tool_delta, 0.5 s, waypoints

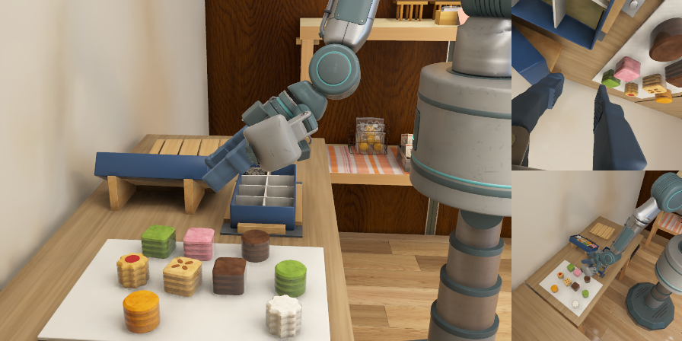R -65 310 783, -74 67 -6, 9 1 -100, 53. Base. Camera 416, 0 35 94, 100 0 0

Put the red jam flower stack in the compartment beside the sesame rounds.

R436650600487493489500 B500500500
